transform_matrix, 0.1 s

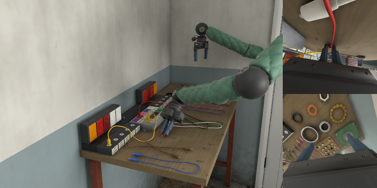R 887 5 255, 0 0 -100, 0 -100 0, 110. L 575 720 17, -12 70 -70, -99 -16 0, 13. Camera -274 1626 604, 71 -64 -30, -67 -74 -3
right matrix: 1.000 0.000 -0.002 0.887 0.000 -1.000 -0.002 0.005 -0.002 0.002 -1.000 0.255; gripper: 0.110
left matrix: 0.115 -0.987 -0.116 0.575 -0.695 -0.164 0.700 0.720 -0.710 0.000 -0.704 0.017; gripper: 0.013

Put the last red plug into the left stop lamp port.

right matrix: 1.000 0.000 -0.003 0.887 0.000 -1.000 -0.003 0.005 -0.003 0.003 -1.000 0.255
left matrix: 0.116 -0.987 -0.115 0.575 -0.695 -0.163 0.700 0.720 -0.710 -0.001 -0.704 0.017; gripper: 0.000
